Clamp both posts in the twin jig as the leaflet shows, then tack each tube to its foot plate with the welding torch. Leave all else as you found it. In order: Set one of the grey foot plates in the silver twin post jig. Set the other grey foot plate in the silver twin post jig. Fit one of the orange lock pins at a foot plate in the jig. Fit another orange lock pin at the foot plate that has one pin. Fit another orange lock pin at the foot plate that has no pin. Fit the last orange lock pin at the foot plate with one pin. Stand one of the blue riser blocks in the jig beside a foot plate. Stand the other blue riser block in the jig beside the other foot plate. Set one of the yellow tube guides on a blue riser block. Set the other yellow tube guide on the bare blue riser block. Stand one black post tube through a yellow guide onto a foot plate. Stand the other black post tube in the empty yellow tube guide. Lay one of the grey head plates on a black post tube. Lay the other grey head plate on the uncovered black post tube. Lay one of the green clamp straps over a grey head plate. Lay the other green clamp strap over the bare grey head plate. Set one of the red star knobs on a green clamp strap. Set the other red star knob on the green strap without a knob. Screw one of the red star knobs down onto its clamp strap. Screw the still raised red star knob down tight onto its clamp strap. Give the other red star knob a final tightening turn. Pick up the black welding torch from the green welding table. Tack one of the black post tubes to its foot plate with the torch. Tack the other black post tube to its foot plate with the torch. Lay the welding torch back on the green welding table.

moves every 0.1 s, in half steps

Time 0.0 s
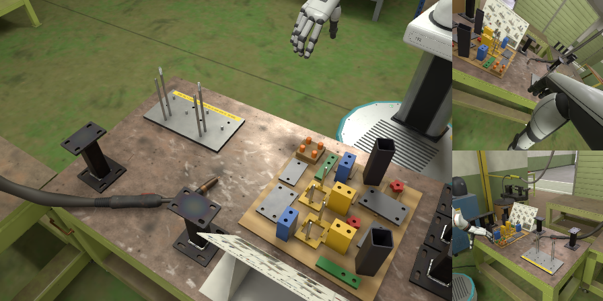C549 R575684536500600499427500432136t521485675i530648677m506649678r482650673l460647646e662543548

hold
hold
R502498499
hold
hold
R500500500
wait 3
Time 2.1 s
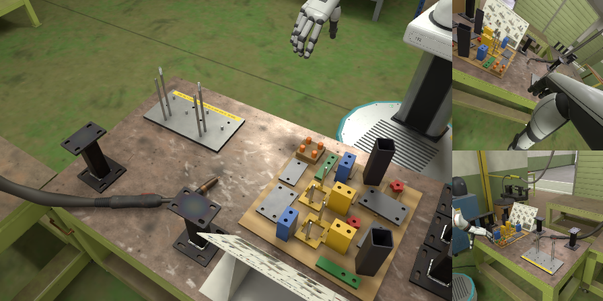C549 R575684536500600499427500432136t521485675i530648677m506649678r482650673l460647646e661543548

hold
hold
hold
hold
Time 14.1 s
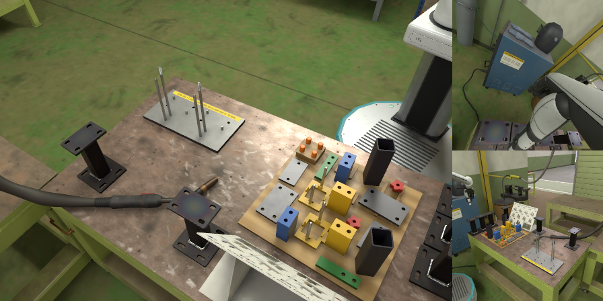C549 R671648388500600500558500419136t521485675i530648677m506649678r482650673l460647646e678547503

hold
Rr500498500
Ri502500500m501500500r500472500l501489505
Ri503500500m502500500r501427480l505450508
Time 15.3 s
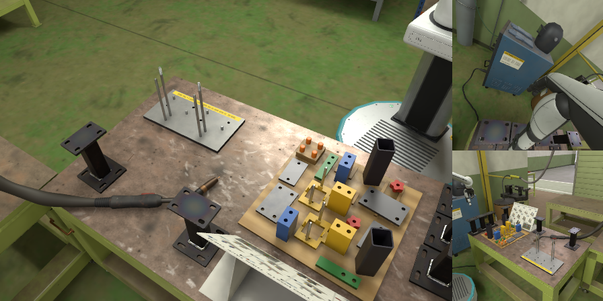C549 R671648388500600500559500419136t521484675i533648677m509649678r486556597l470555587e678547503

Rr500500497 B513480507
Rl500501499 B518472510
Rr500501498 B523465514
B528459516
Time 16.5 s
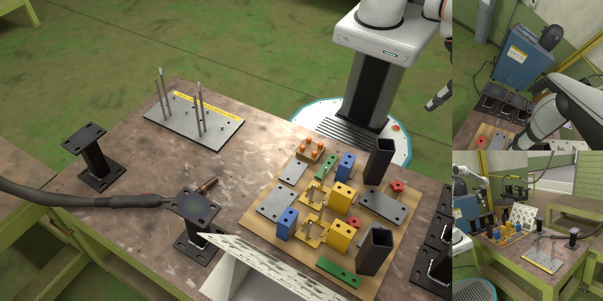C549 R627648397500600500570500429136t521484675i533648677m509649678r486557594l470556585e617547511

B532452519
B529458516
B525464514
B520470511
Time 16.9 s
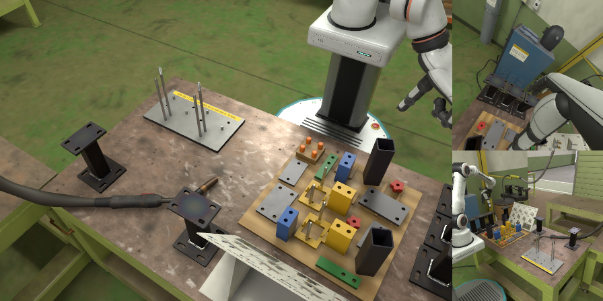C549 R613648398500600500574500432136t521484675i533648677m509649678r486557594l470556585e597547512

B515477509
B509485506
hold
hold
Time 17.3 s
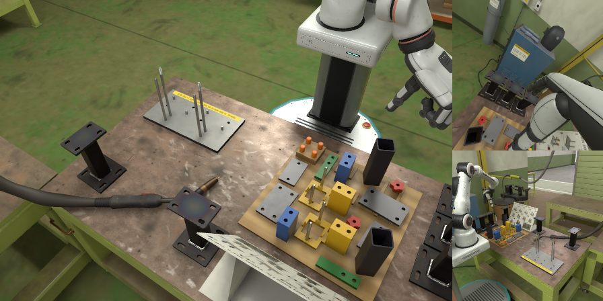C549 R608648398500600500575500434136t521484675i533648677m509649678r486557594l470556585e590547512

hold
hold
hold
hold
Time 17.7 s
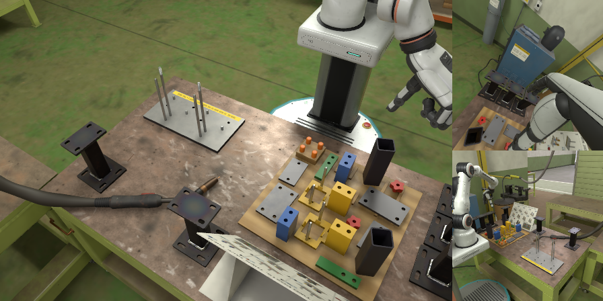C549 R608648398500600500575500434136t521484675i533648677m509649678r486557594l470556585e590547512

hold
hold
R499504503
R499512503e500516500
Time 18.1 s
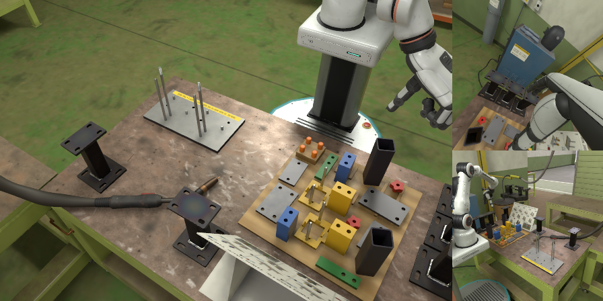C549 R608649398500600500575500434136t521484675i533648677m509649678r486557594l470556585e590547512

R499524503e500530500
R499534503e500538500
R499542503e499540498
R500550504e500544496
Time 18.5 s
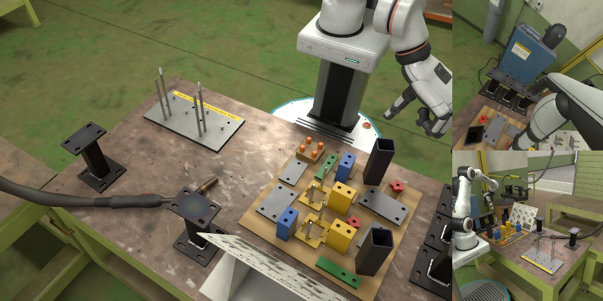C549 R608657398500600500575500434136t521484675i533648677m509649678r486557594l470556585e590555511

R501548502e501544497
R501542502e500542500
R499538503e500542500
R499538503e500542500
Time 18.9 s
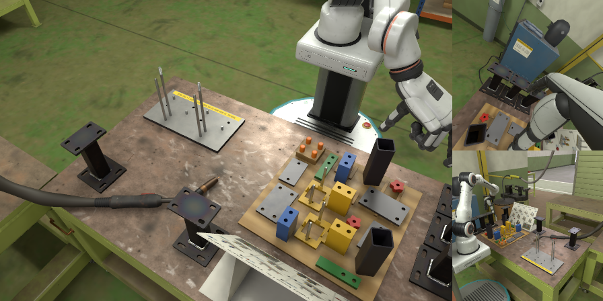C549 R608667398500600500575500434136t521484675i533648677m509649678r486557594l470556585e590564511

R499536503e500540500
R499534503e501540502
R499536503e501540502
R499540503e500542500
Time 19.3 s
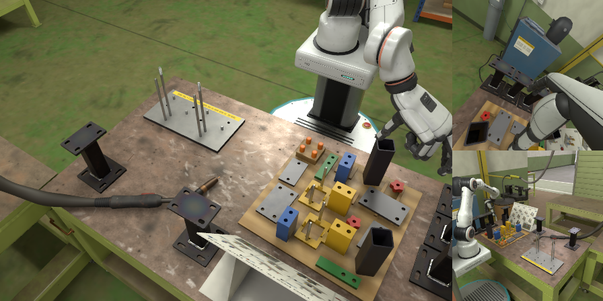C549 R608675398500600500575500434136t521484675i533648677m509649678r486557594l470556585e590573511

R499540503e500542500
R499542503e500542500
R501538502e500542500
R502538504e500542500
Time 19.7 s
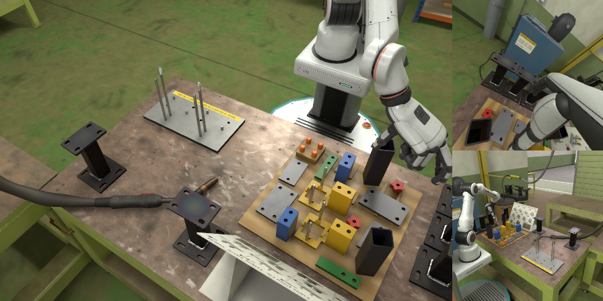C549 R608685398500600500575500434136t521484675i533648677m509649678r486557594l470556585e590582511

R499538503e500542500
R499538503e500542500
R499536503e501542502
R501528502e502540504
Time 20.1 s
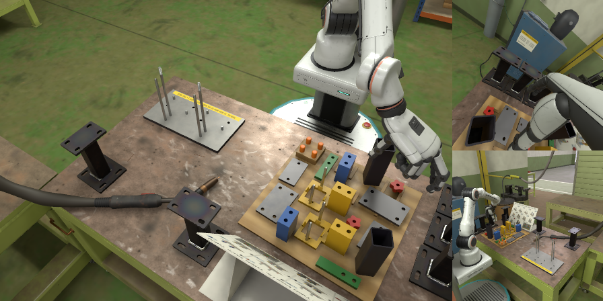C549 R608693398500600500575500434136t521484675i533648677m509649678r486557594l470556585e590591511

R499516503e501528502
R499506503
hold
hold
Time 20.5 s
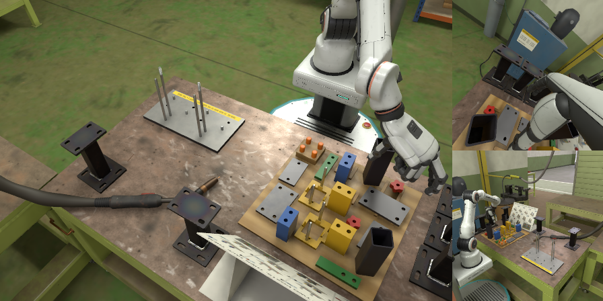C549 R608696398500600500575500434136t521484675i533648677m509649678r486557594l470556585e590595512

hold
hold
hold
hold
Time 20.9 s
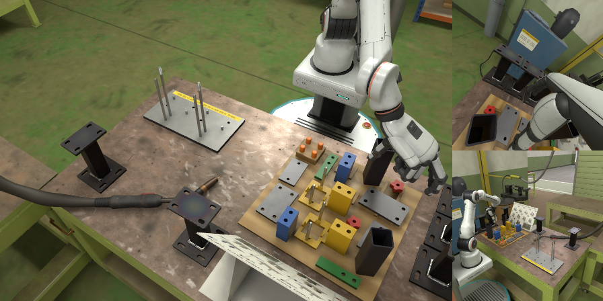C549 R608696398500600500575500434136t521484675i533648677m509649678r486557594l470556585e590595512

hold
hold
hold
hold
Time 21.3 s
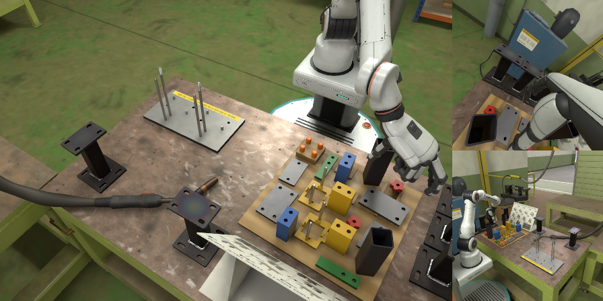C549 R608696398500600500575500434136t521484675i533648677m509649678r486557594l470556585e590595512

hold
hold
hold
hold
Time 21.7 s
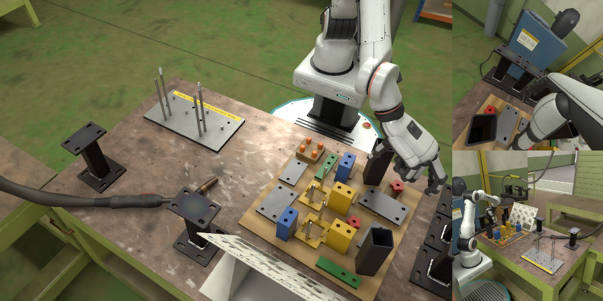C549 R608696398500600500575500434136t521484675i533648677m509649678r486557594l470556585e590595512

hold
hold
hold
hold
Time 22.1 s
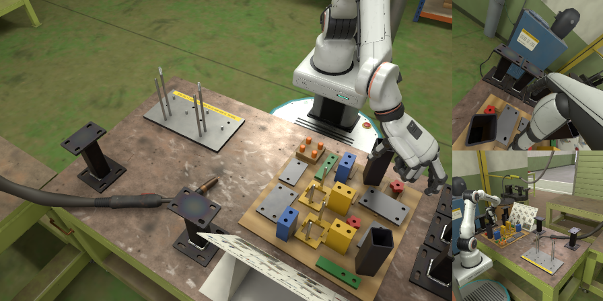C549 R608696398500600500575500434136t521484675i533648677m509649678r486557594l470556585e590595512

hold
hold
hold
hold
